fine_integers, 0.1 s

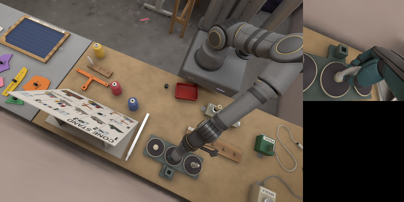R 550 20 78, -1 3 -100, 85 -52 -3, 10, tips 14 28 104, 18 52 106, 3 48 104. Base. Camera 620 -101 761, -35 -10 -93, -40 91 5
55039,2021,7756,-27112,-15147,-95,1003,1443,2763,10407,1821,5234,10599,330,4817,10392,0,0,0

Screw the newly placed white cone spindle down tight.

55153,2313,7951,-30584,-6979,14,0,1424,3597,10176,1708,4131,10287,367,4700,10379,-2,-1,2
